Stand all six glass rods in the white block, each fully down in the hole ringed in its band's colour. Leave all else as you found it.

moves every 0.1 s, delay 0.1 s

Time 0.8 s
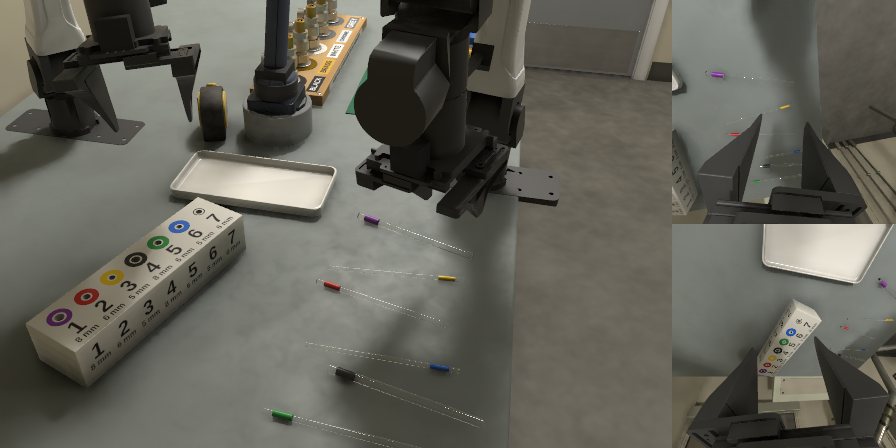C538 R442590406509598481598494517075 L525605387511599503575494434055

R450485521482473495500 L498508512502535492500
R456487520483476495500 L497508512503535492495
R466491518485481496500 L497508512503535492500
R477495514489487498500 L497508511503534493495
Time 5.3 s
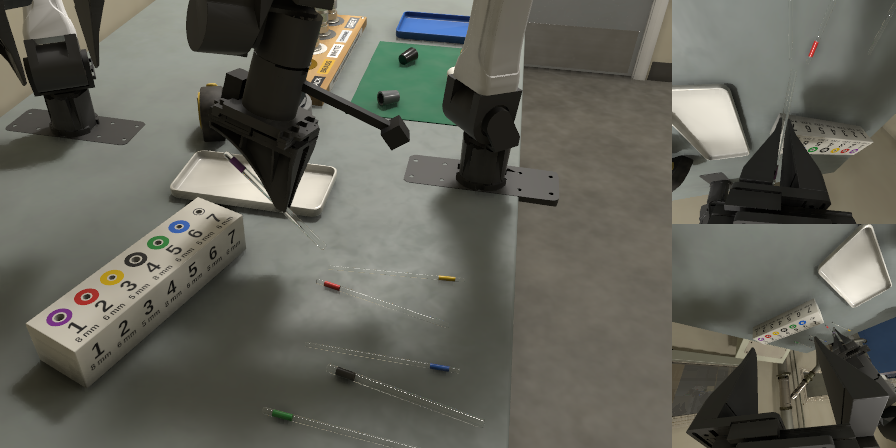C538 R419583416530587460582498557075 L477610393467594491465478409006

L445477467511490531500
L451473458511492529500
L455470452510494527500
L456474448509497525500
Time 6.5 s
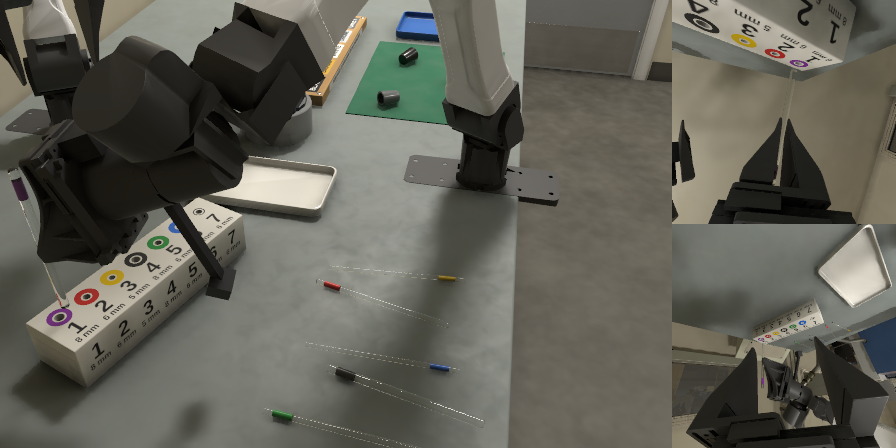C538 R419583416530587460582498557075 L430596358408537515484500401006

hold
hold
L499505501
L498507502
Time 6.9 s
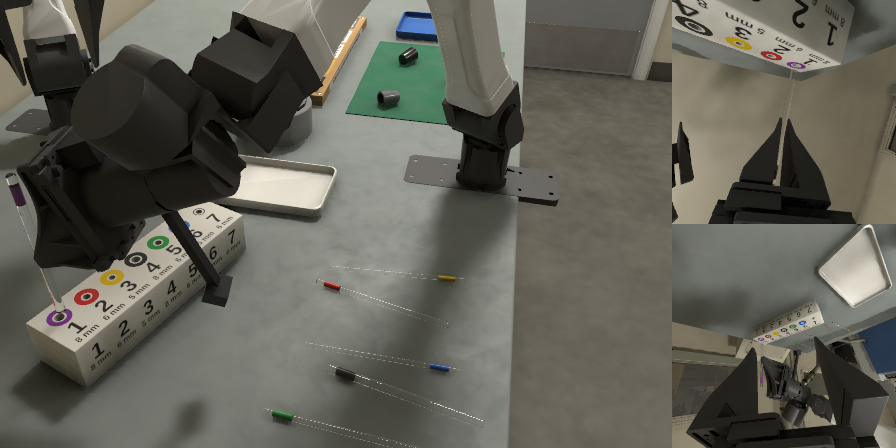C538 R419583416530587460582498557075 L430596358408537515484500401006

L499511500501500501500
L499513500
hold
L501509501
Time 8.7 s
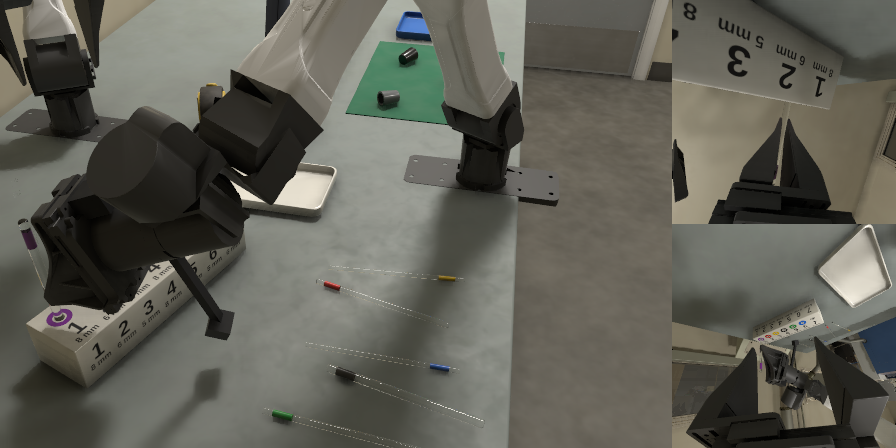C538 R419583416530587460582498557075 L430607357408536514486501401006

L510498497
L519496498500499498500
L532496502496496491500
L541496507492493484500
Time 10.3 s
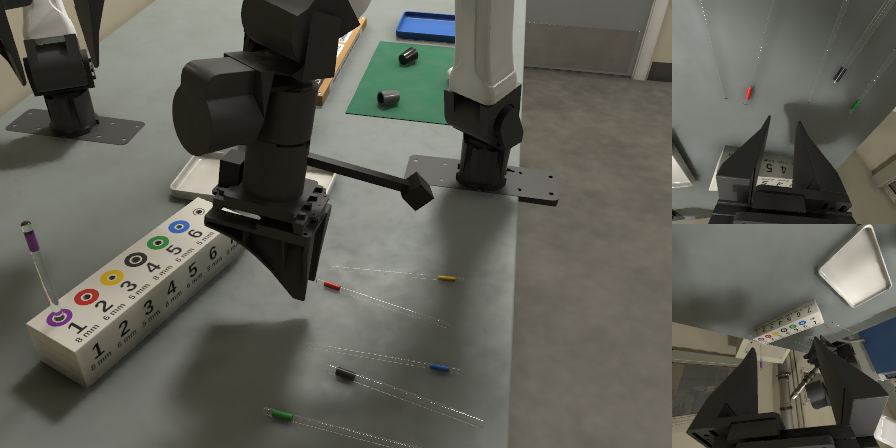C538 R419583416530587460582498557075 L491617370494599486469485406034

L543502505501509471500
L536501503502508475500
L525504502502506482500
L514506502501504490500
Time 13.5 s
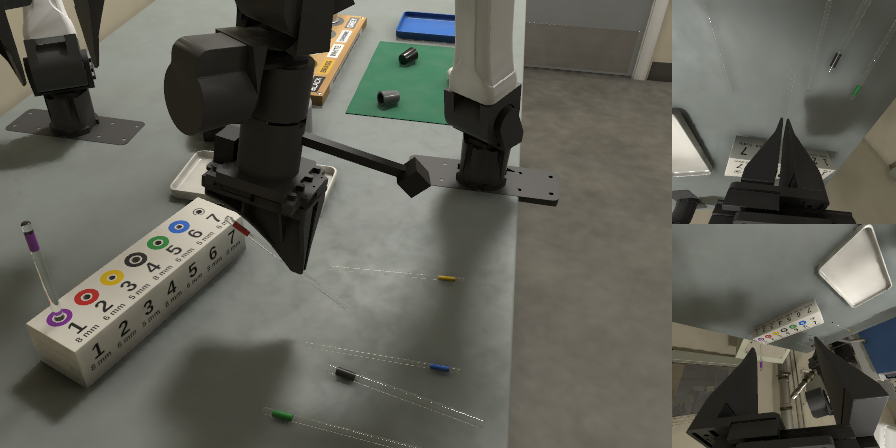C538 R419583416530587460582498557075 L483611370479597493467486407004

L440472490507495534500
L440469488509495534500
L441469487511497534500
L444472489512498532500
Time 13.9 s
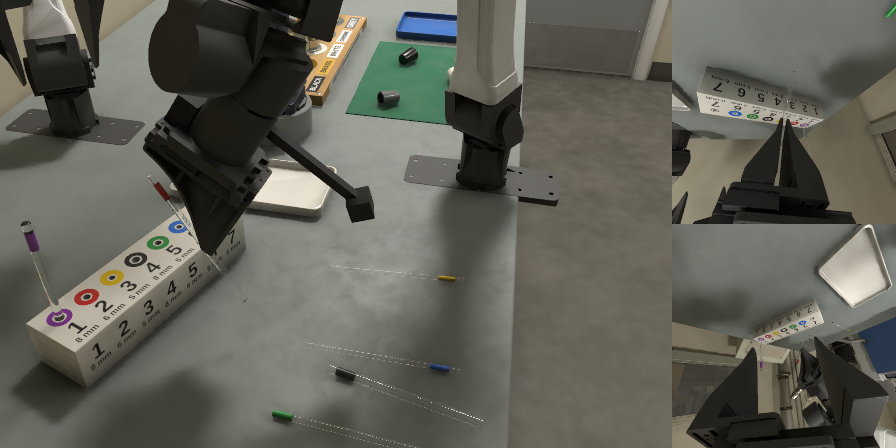C538 R419583416530587460582498557075 L461602368439579500480484403004

L447478491512500530500
L451483493511502527500
L463491497509503521500
L475499500507503514500
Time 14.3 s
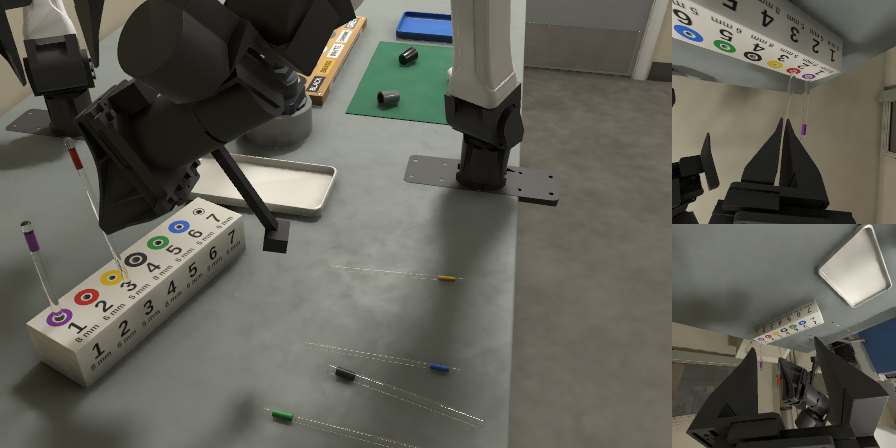C538 R419583416530587460582498557075 L441593364413549510485493401004

L487507500505501507500
L495512499
L500511499
hold
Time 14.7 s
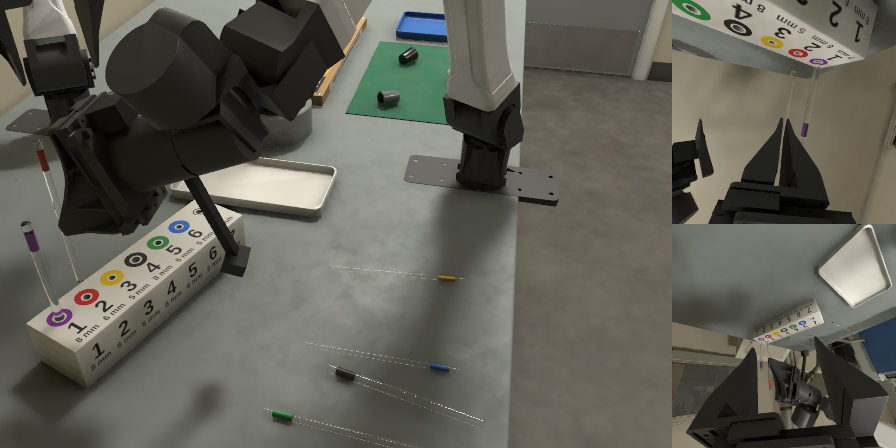C538 R419583416530587460582498557075 L434594364408536514484498401004

hold
hold
L503505498501497500500
L505507496502494500500
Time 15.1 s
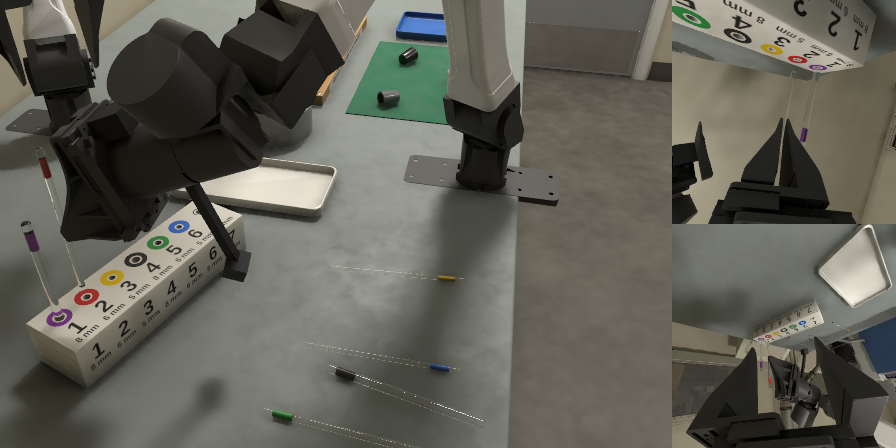C538 R419583416530587460582498557075 L434595364408536513485498401004

L505508497502494500500
L503504498
L501506498
L501511499500500500500
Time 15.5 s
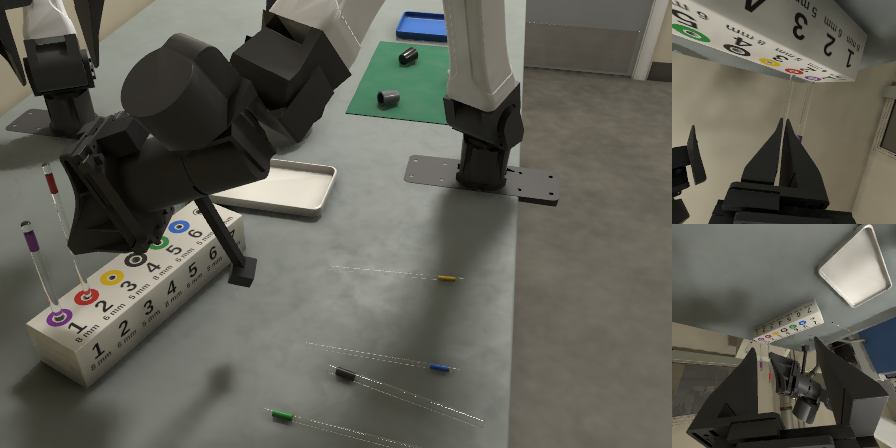C538 R419583416530587460582498557075 L435598363407536510490500401004

L502512500
hold
hold
hold
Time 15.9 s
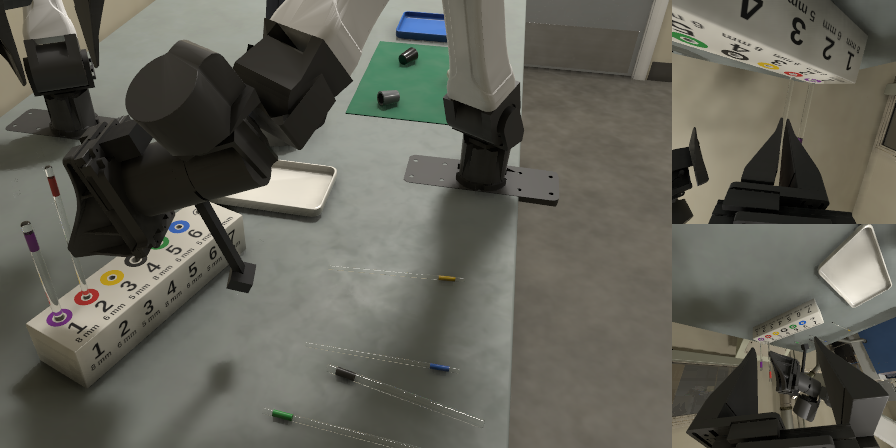C538 R419583416530587460582498557075 L435599363407535510489499401004

L502514500501500498500
L501520502502501498500
L501524500
L502523499
L502520500501500498500
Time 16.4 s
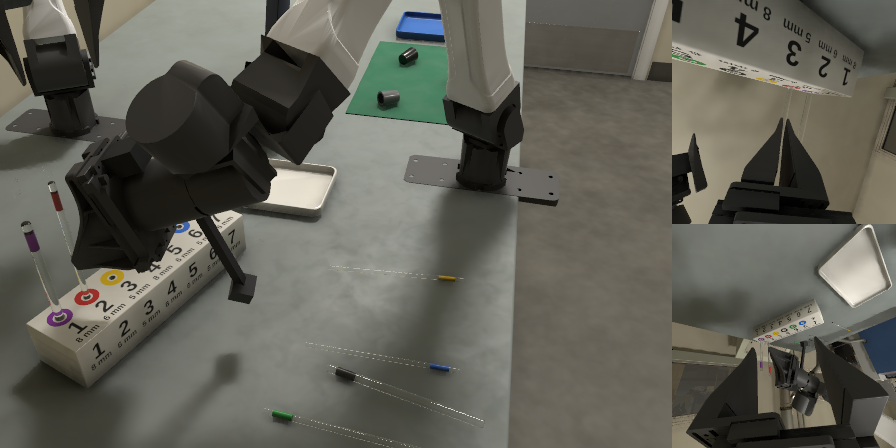C538 R419583416530587460582498557075 L434604364407536511488500401004

L502517502
L503513500
hold
hold
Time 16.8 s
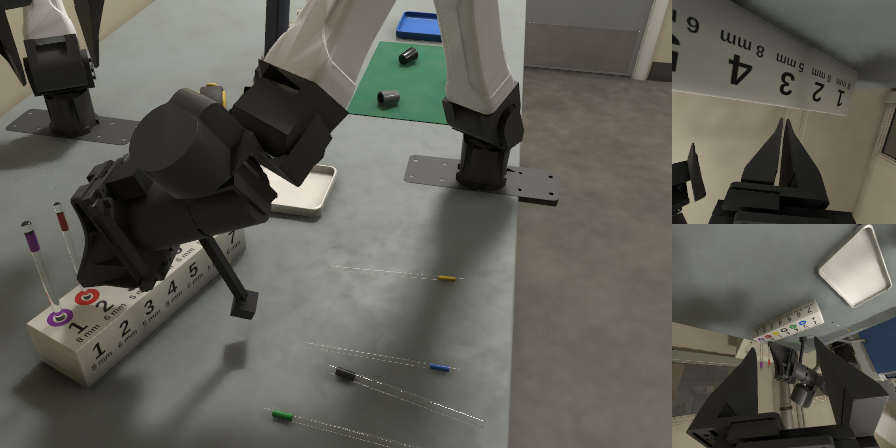C538 R419583416530587460582498557075 L435608363407536511488499401004

L502505501501500499513
L503501501500500500500
L511499501
L521496500502499499500
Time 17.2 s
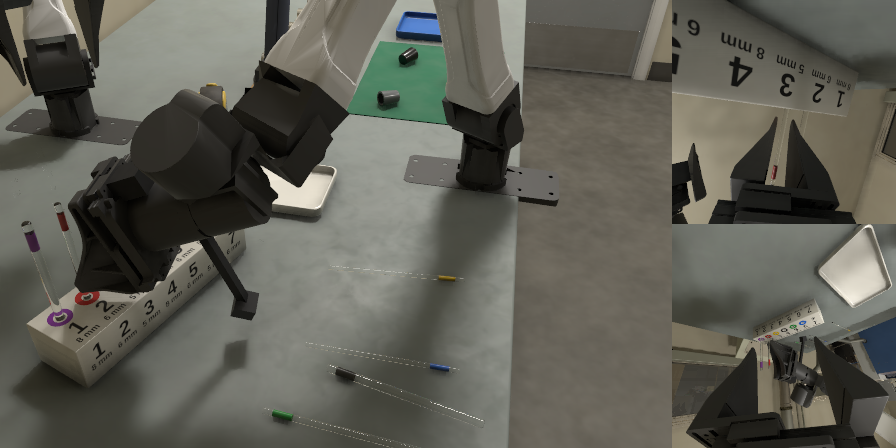C538 R419583416530587460582498557075 L436608364408536511488500401017

L528493499509492497500
L529492500516485496500
L529494503523479494500
L529498505526477493503
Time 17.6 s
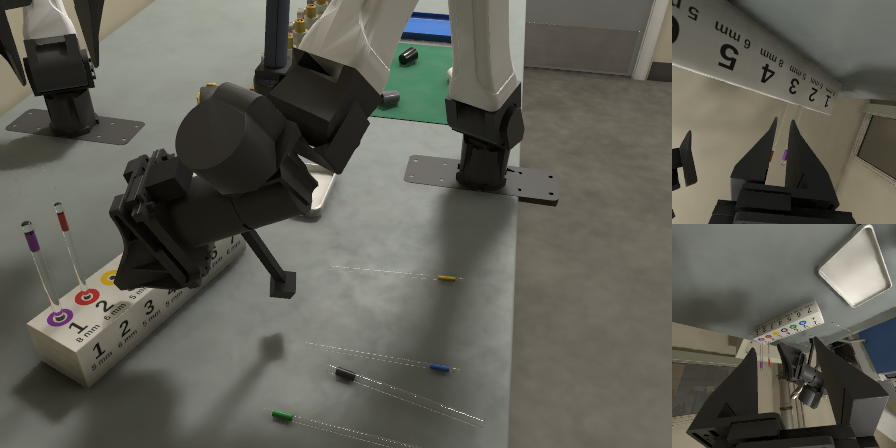C538 R419583416530587460582498557075 L445607363408540505501515401017

L530501507527476493500
L531503508527475493500
L530504507527474494500
L529504505526474494500
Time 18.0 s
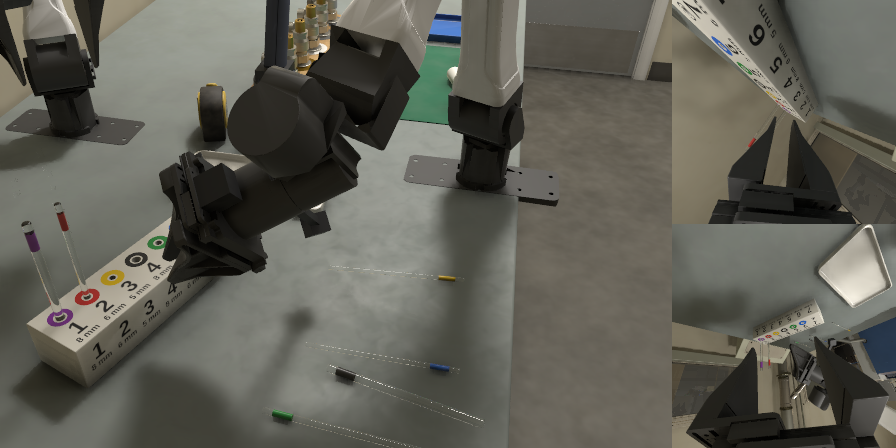C538 R419583416530587460582498557075 L457608366414550491537549421020

L530506506526474494500
L530507507526474494504
L530506508526474495500
L529504509525474495500
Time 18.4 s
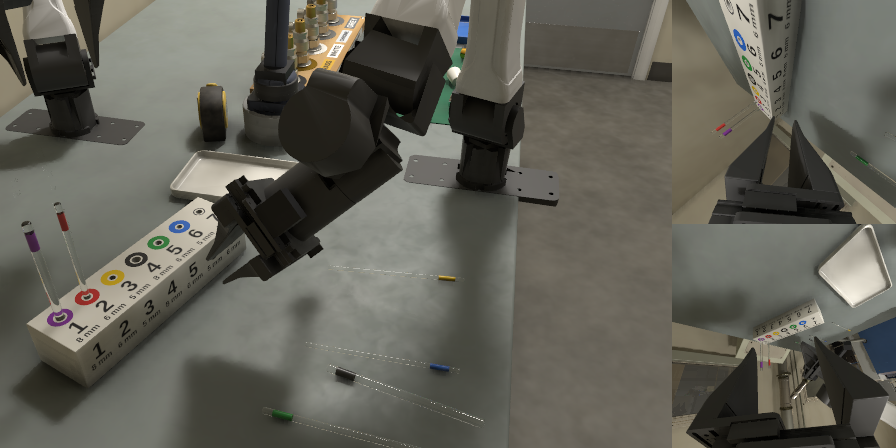C538 R419583416530587460582498557075 L467610368422561483561564453024

L530504509525473495500
L529505509525473495503
L529506510525473495500
L528506512525473495500
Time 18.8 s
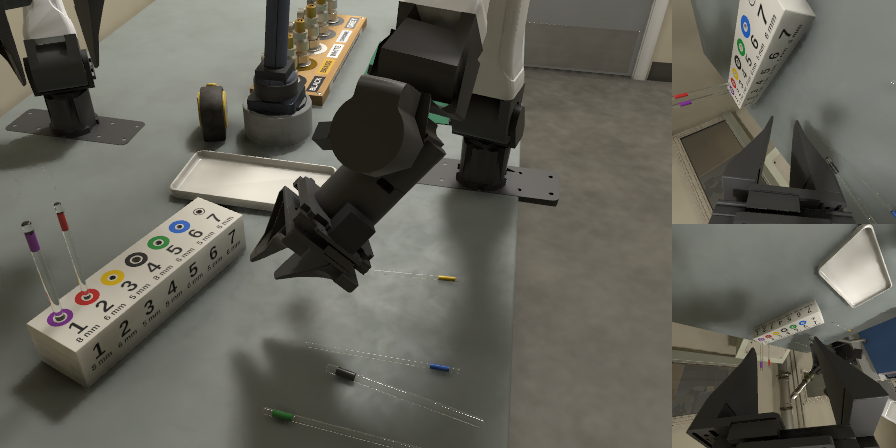C538 R419583416530587460582498557075 L478611371434572479574567499027

L528506514524473495500
L528506514524473495503
L527506514525472495500
L527506514525472495500
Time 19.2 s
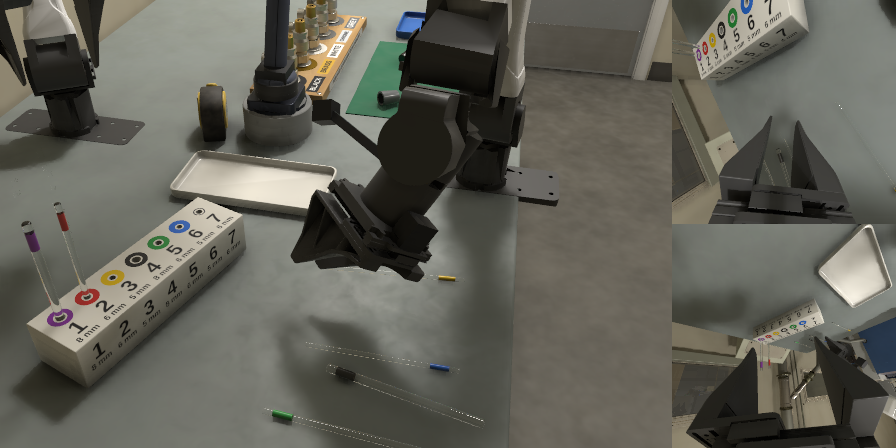C538 R419583416530587460582498557075 L488614375446582483570555545030

L526506514524472495500
L527507514524472494503
L527507514524471494500
L527507513524472494500
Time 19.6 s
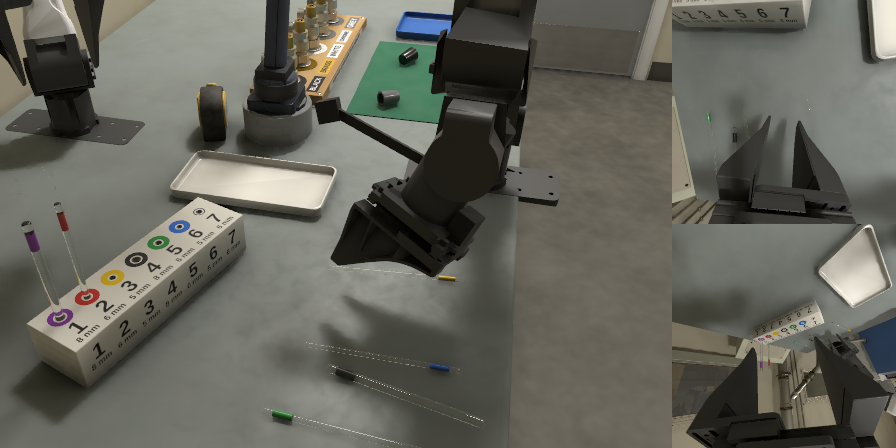C538 R419583416530587460582498557075 L498616380457590493550530581033

L524506514522474495500
L521505514519477496500
L514506511513484497500
L508506506507491498500
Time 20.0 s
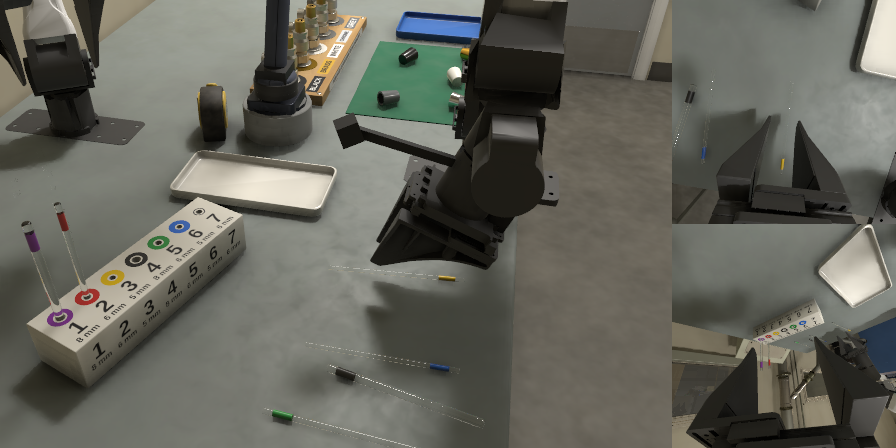C538 R419583416530587460582498557075 L507618385464593505521503598033

L504505502
hold
hold
hold
L501508501501500499492
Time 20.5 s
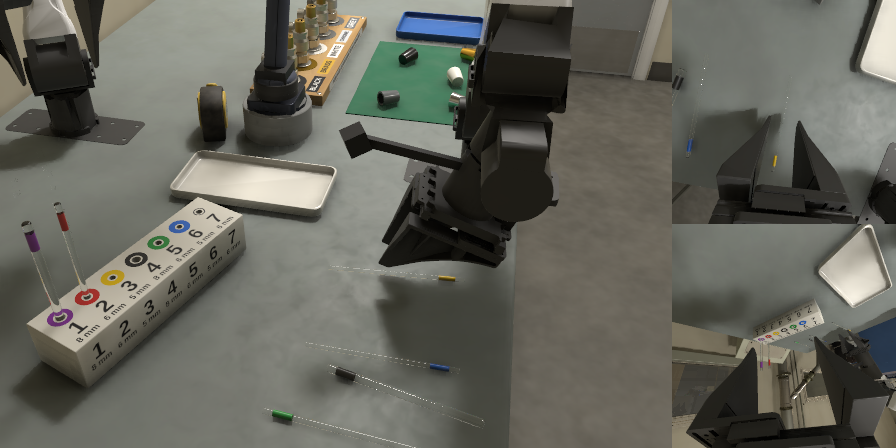C538 R419583416530587460582498557075 L508619385464593506517500599033

L502515501501500499484
L502517501
L501515501
L501512499
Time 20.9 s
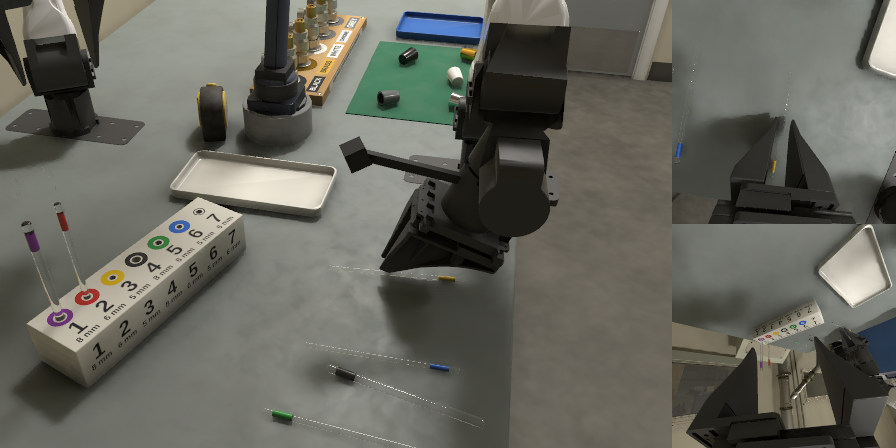C538 R419583416530587460582498557075 L508624386465593507517499599017

L501511499
hold
hold
L501505501500500499482
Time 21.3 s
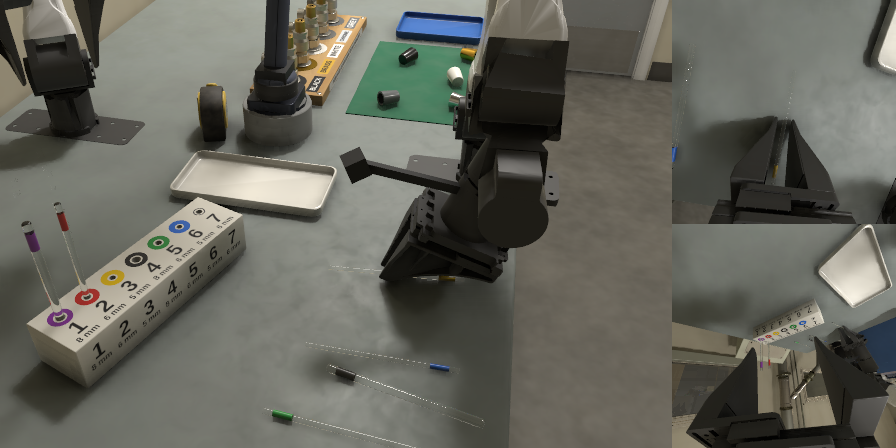C538 R419583416530587460582498557075 L508626385464593507517499599017

hold
hold
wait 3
L500496500499501500500
L498488499497503501500
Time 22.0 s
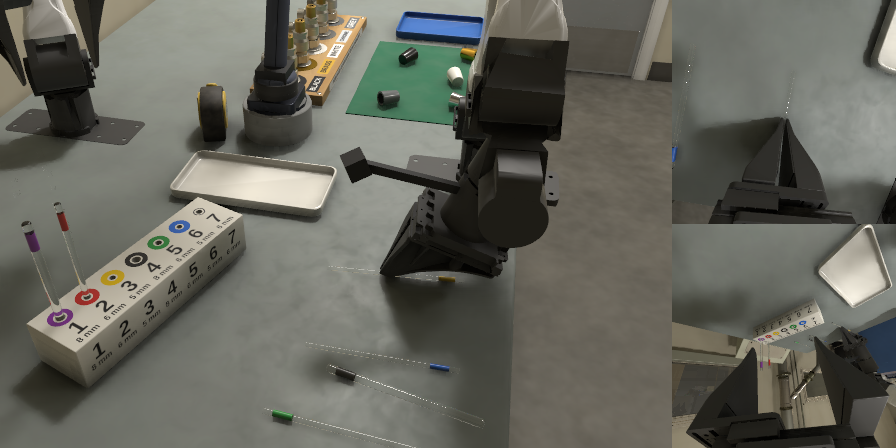C538 R419583416530587460582498557075 L508626385464593507517499599003

L493483495491511503500
L487482490484519505500
L482483490479525506500
L480482490477527506500
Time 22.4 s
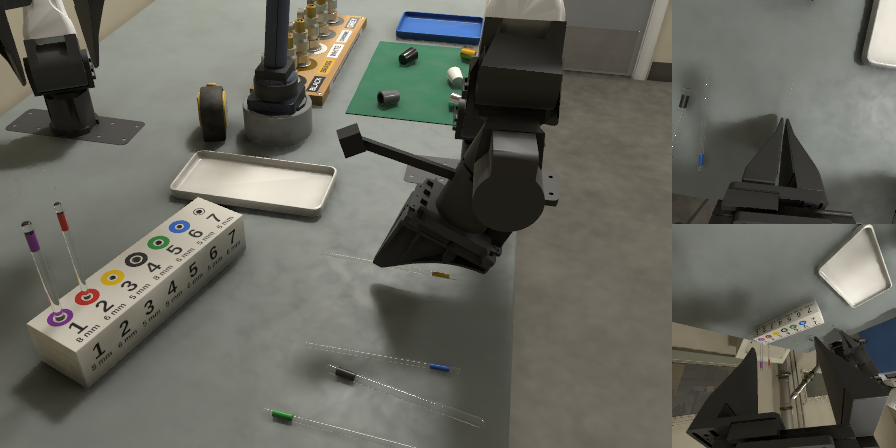C538 R419583416530587460582498557075 L505621384461592501533512594003

L478482491477528506500
L477482490477528506500
L476482490476528507500
L476482490476528507500
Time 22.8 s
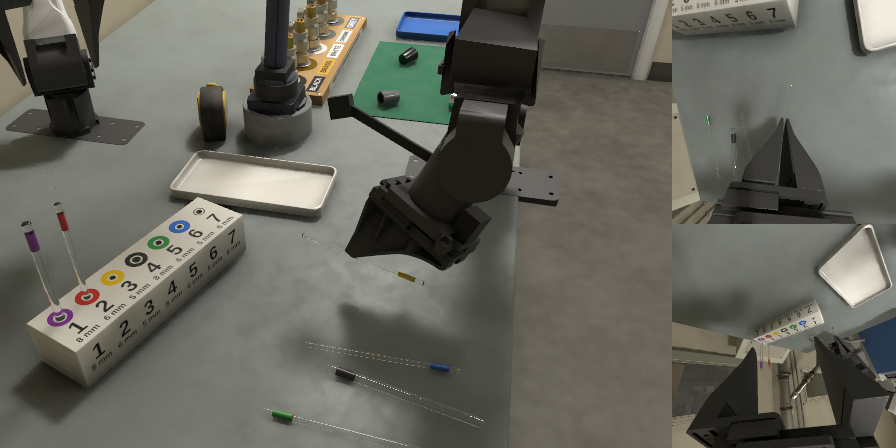C538 R419583416530587460582498557075 L496614380451586490563543564003

L476482490476528507500
L475481490476528506500
L473482490476527506500
L473483491476527506500
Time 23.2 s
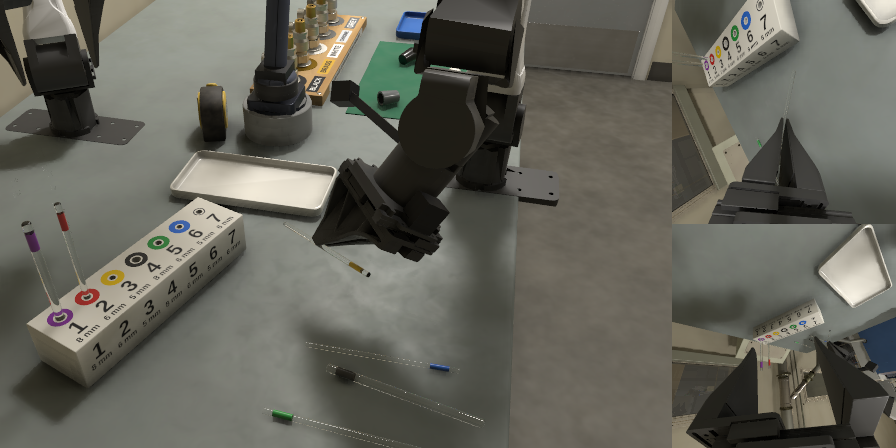C538 R419583416530587460582498557075 L488609377441579485574561528003

L473485492476527506500
L474486492476527506500
L473486493476527506500
L471487493476526506500
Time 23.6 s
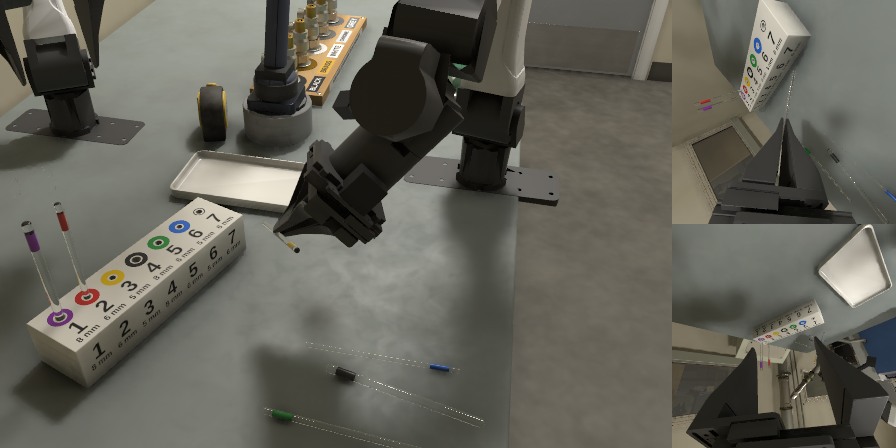C538 R419583416530587460582498557075 L478603375429569485570569481003

L469487493475526506500
L469487493474526506500
L469487494474526507500
L467487494474525507500
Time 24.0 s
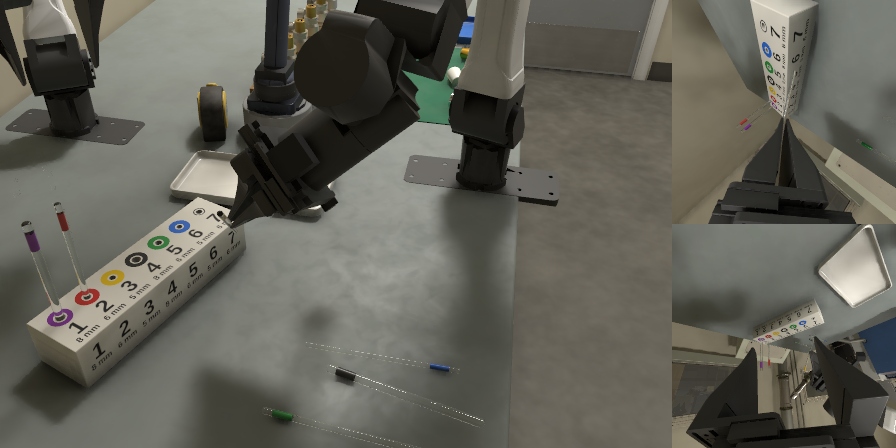C538 R419583416530587460582498557075 L468599373420558490552560439003

L466489494474525507500
L465490495474524507500
L465491496474524508500
L464491497474524509500
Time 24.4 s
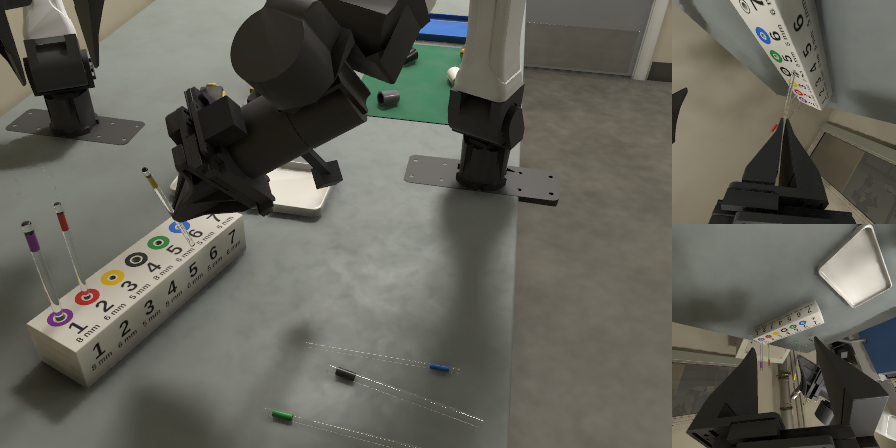C538 R419583416530587460582498557075 L455595371412548498523538410003

L465492498474523509500
L468495499477520508500
L473499500481517507500
L479503501486513505500
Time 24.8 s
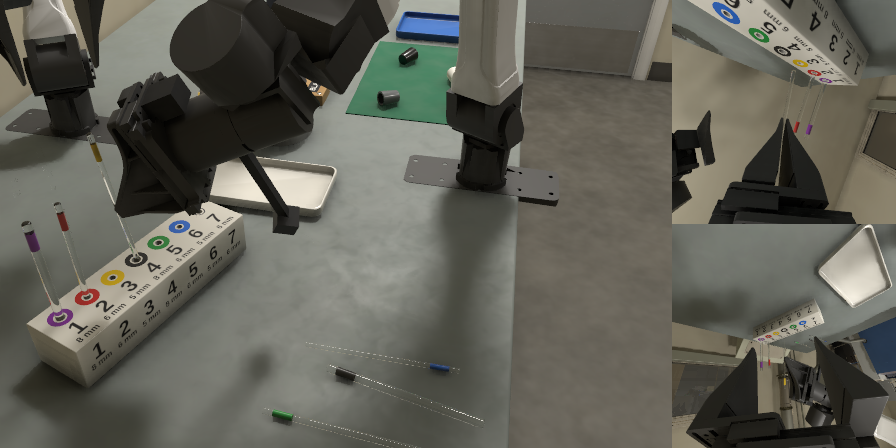C538 R419583416530587460582498557075 L442593370409539511490506401003

L487507502492508503500
L493509501
L497507500
hold
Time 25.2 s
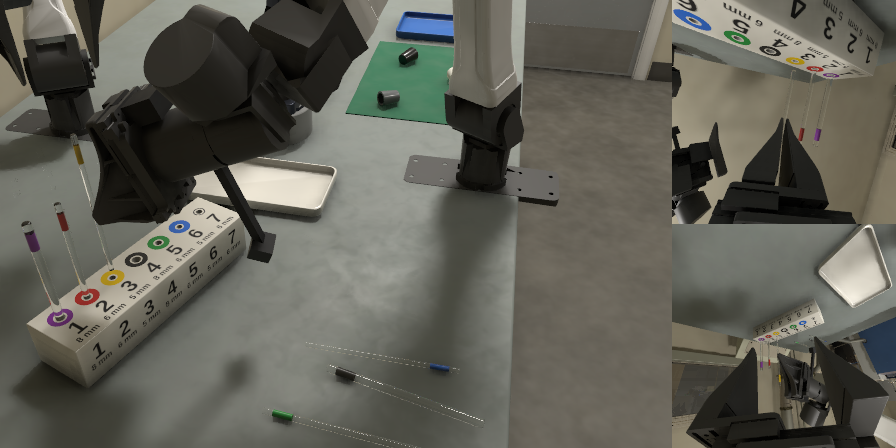C538 R419583416530587460582498557075 L439595370408537514484499401003

hold
hold
L501506501501500500500
L502510500502499500500
L501513502
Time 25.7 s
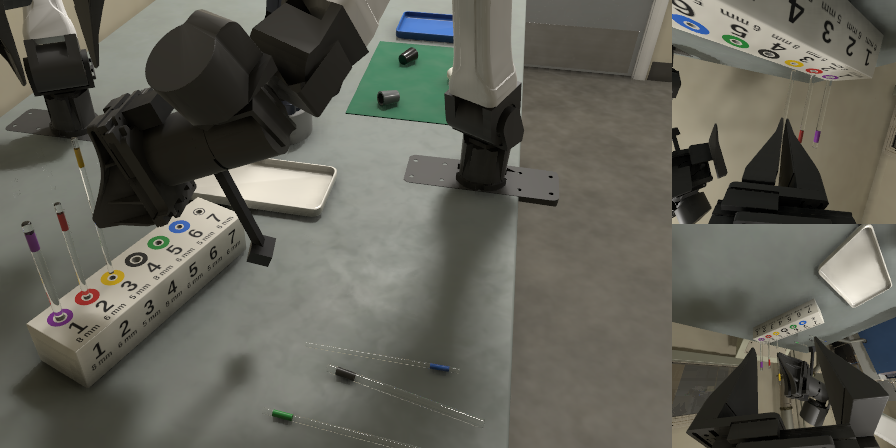C538 R419583416530587460582498557075 L439596370408537514485499401003

L501513502
L501510502
hold
hold
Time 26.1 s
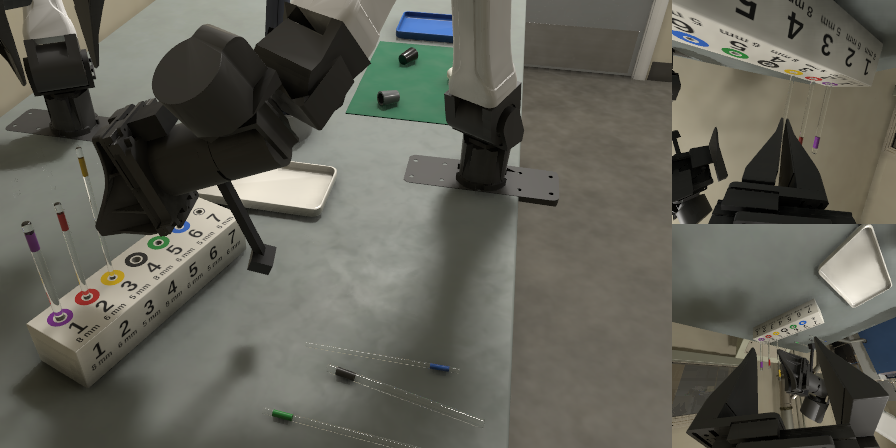C538 R419583416530587460582498557075 L439598371408536514485498401003

hold
L500514501502499498500
L499521501
L501524500503498498500
L501522500
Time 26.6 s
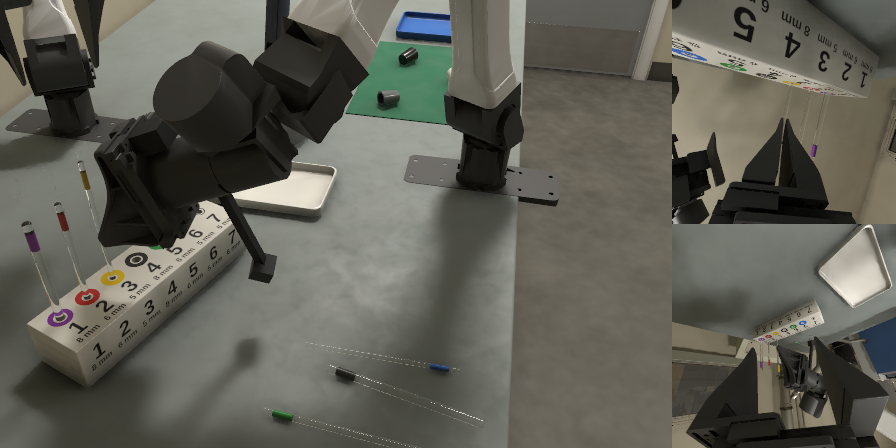C538 R419583416530587460582498557075 L439603371408537513486500401003

L500519501
L501517501
L501512500
L501508501
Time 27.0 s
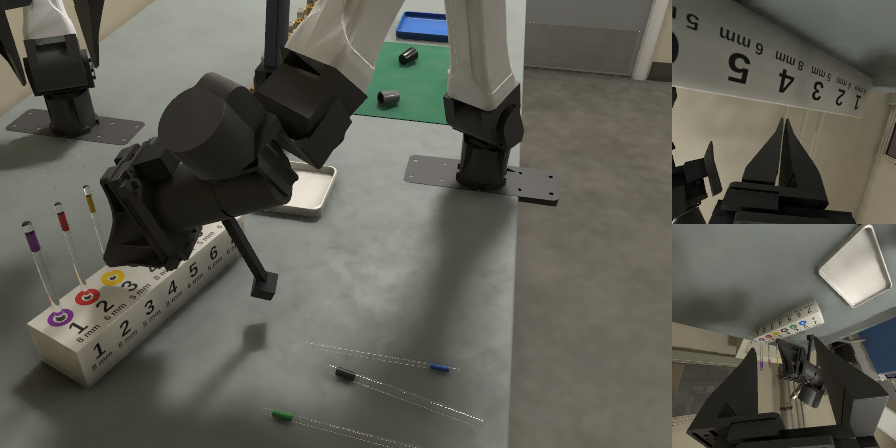C538 R419583416530587460582498557075 L439608370408537513486500401003

L501508502502500498500
L501508501
hold
L501507500501499498514
L501504501501500499500
L502501501500500500500
L509498501
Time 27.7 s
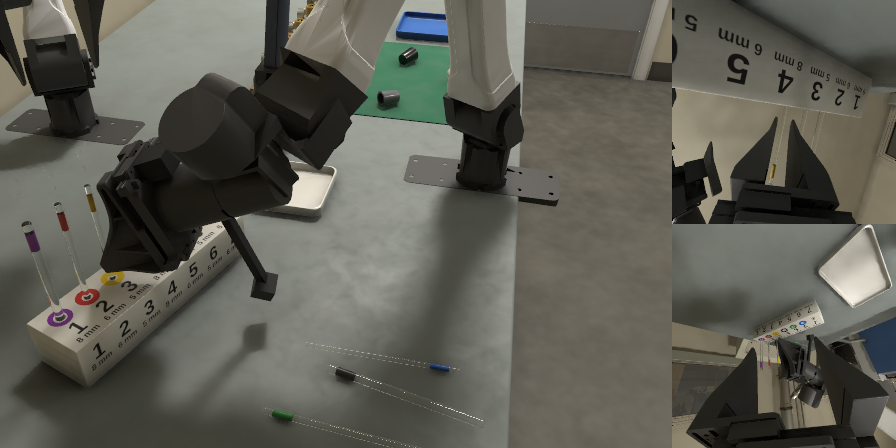C538 R419583416530587460582498557075 L439608370408537513486500401017

L520496498499500498500
L535497489494497491500
L545500481489495483500
L551505478486494474500
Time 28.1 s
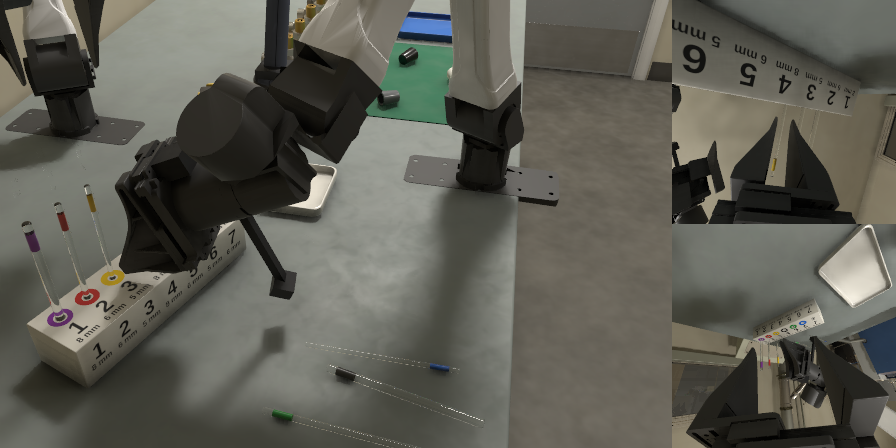C538 R419583416530587460582498557075 L448608368411544509488497401017

L551508479485495469504
L552509481486498466500
L553510481488500465508
L554509480490502465500
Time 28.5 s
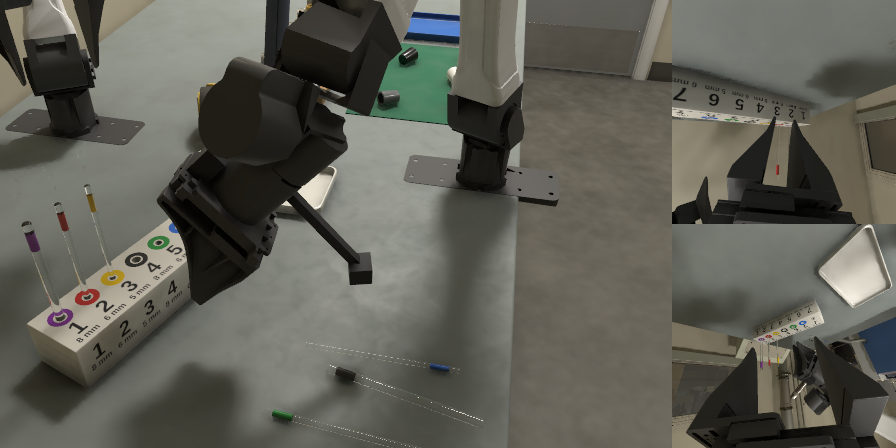C538 R419583416530587460582498557075 L467612360436576494489483402025

L555510479492503465504
L554510480494505464500
L552509480496507463504
L550507480498507464500
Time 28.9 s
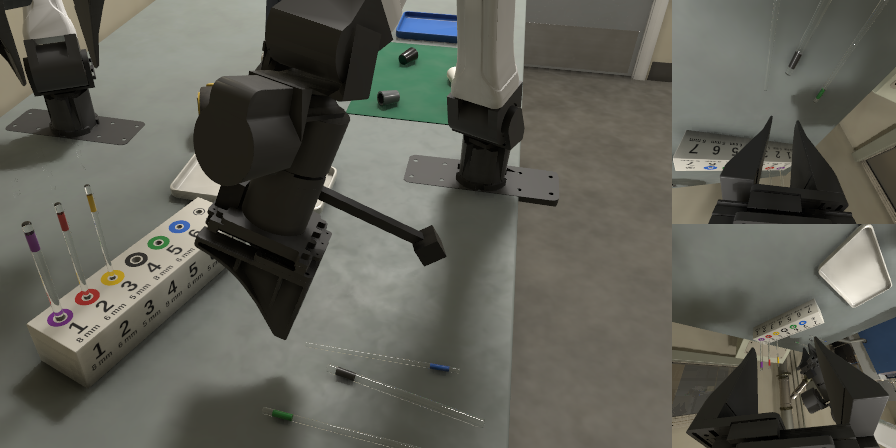C538 R419583416530587460582498557075 L485615353471595487477480405029

L550505480500507464500
L547503481501507467500
L541501483501507471500
L529503487501505480500
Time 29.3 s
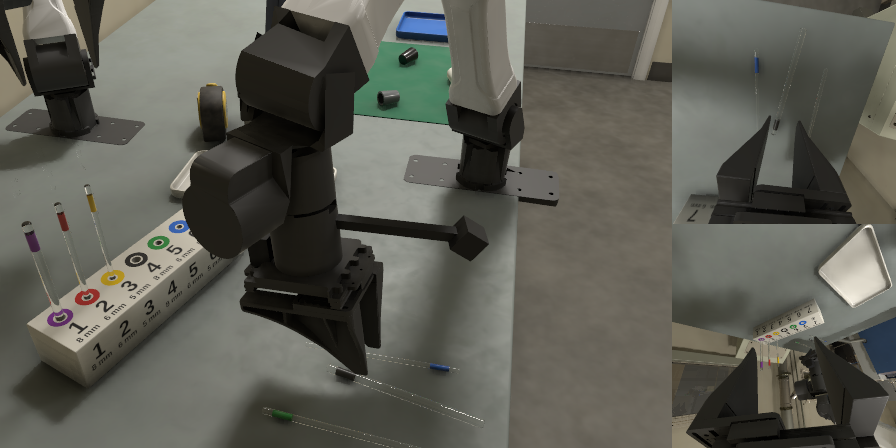C538 R419583416530587460582498557075 L503617346515598485461492408033

L515506492501503489500
L506506496501501495500
hold
hold
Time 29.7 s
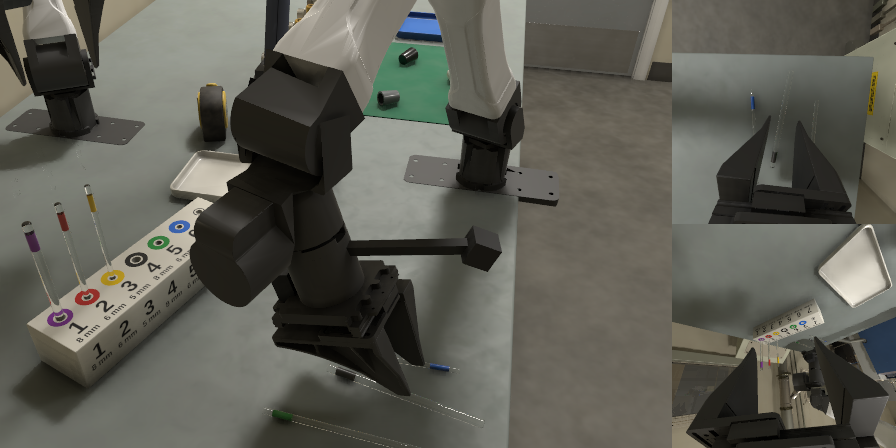C538 R419583416530587460582498557075 L511619342532593485456501410033

hold
L502506498500501499492
L503512499500502498484
L504516500
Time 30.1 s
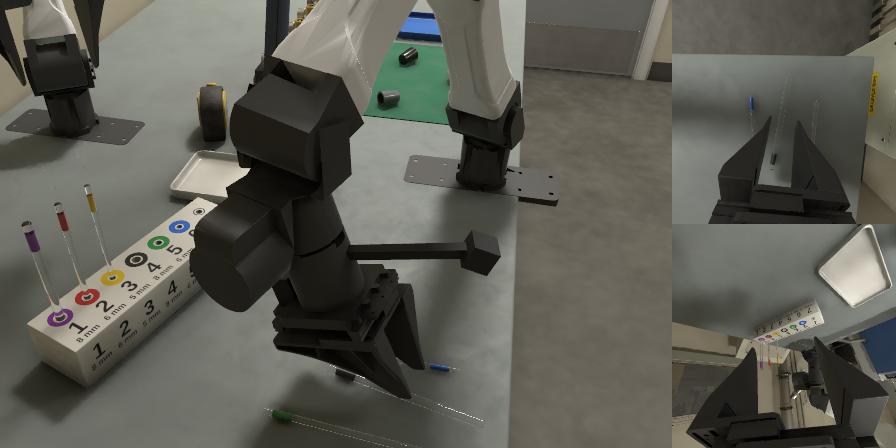C538 R419583416530587460582498557075 L511620342533593485455501411020

L504516500
L502514500
L501511500
L501508501
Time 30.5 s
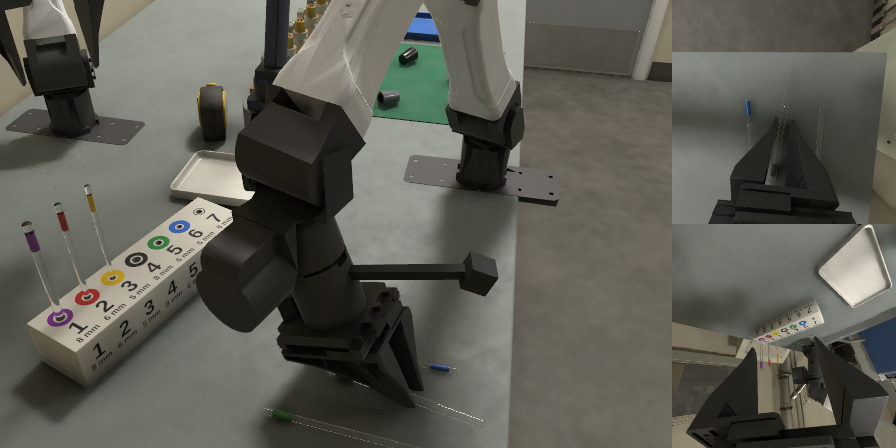C538 R419583416530587460582498557075 L511625342533593484455501411017

hold
L503504500501500499482
hold
hold
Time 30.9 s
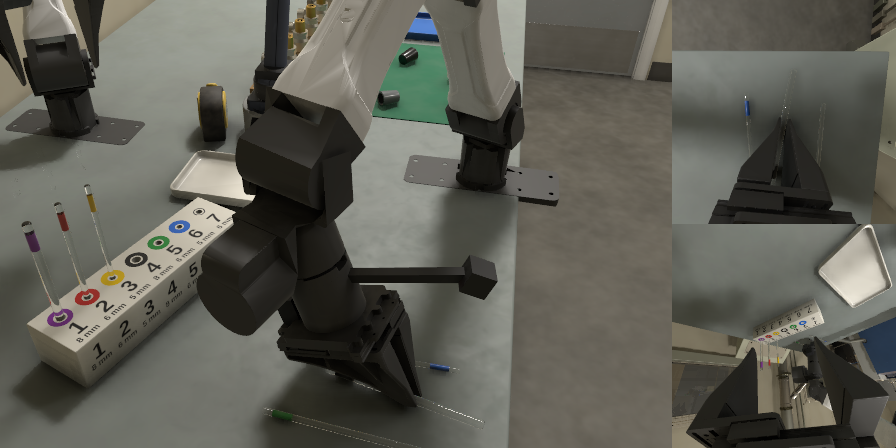C538 R419583416530587460582498557075 L512625342533593485455502411006

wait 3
L500495501500500500500
L496485502499500503500
L482475506496498513500
L464468511493495524500
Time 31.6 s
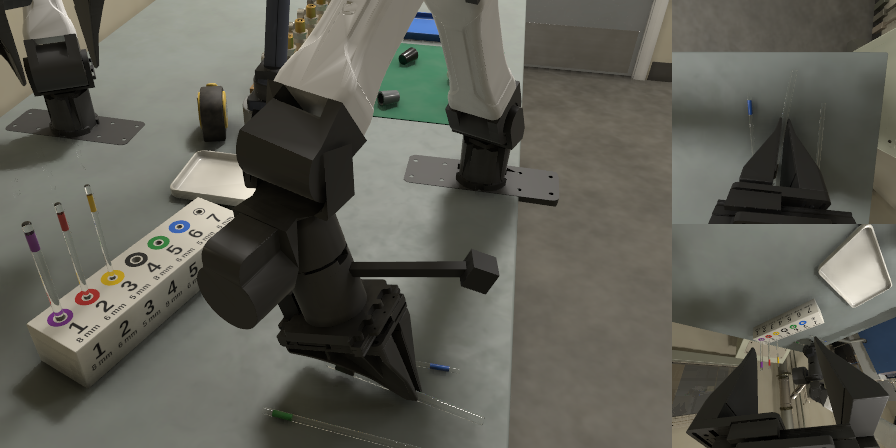C538 R419583416530587460582498557075 L511623343531594485455501411006

L453468517493494532500
L451474521496494534500
L452481524500494534500
L452485525502494534500
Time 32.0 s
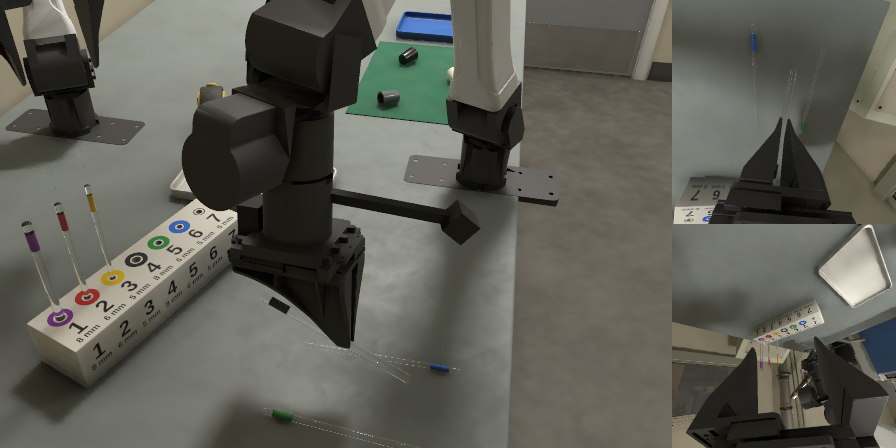C538 R419583416530587460582498557075 L494612349493598479466478408006

L450484526504494535500
L448481527505496535500
L447474530507497535500
L448470533509499534500
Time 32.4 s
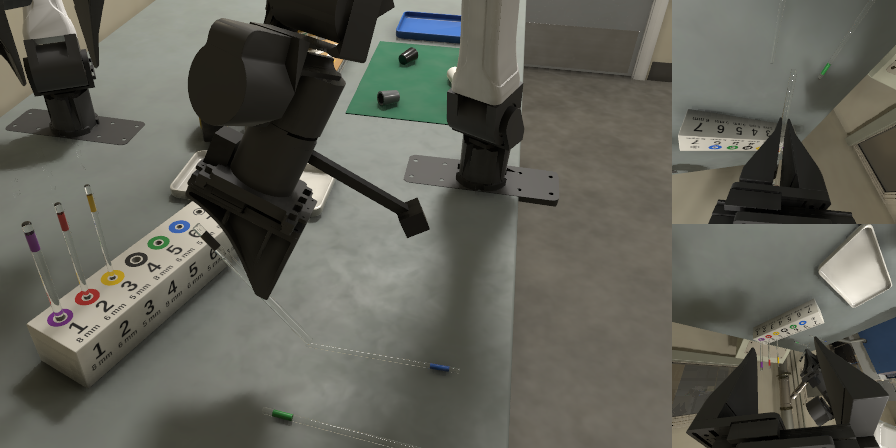C538 R419583416530587460582498557075 L472606361447584485486474404006

L449468536512501533500
L451470536514503532500
L453476530516506530500
L456482522515507527500
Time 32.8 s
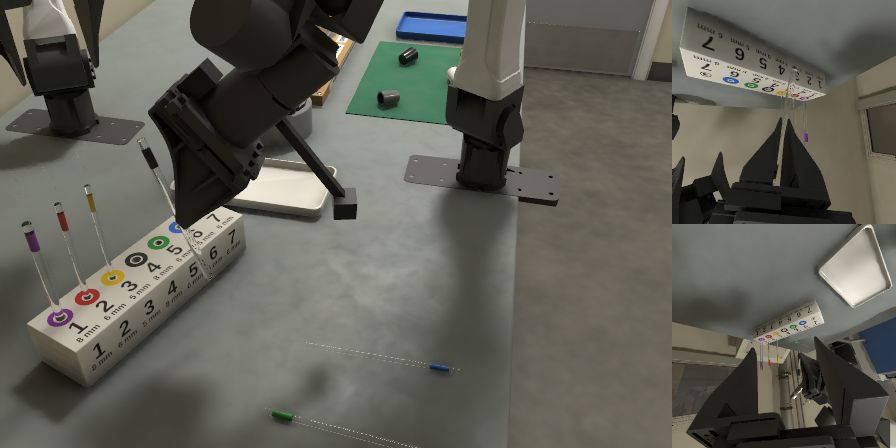C538 R419583416530587460582498557075 L456596373420560497492486401006

L464490513512507521500
L473499507509507515500
L485509503505505508500
L494513504503503503500
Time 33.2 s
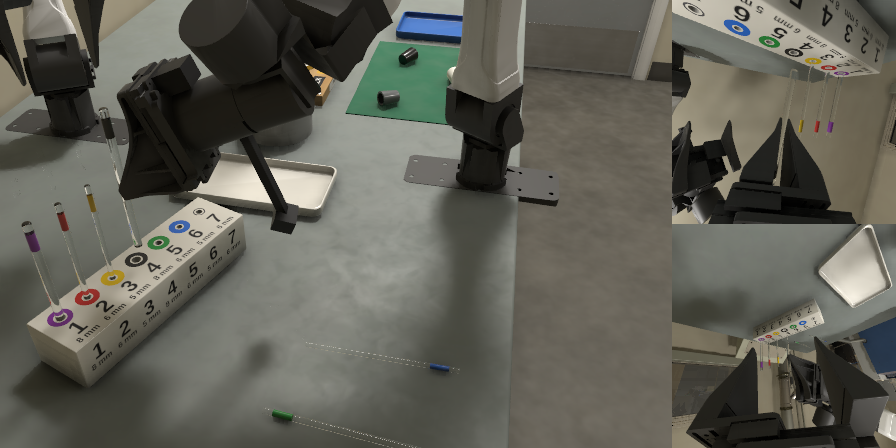C538 R419583416530587460582498557075 L443593377408537512486498401006

L500510503
hold
hold
L500505499501499500500
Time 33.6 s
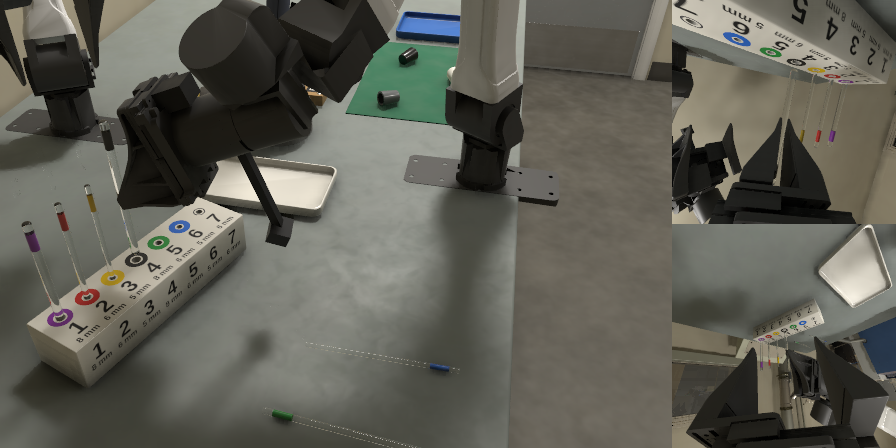C538 R419583416530587460582498557075 L443595377408536514485499401006

L501508497501498500500
L500512498501498500500
L500513499
L500509499
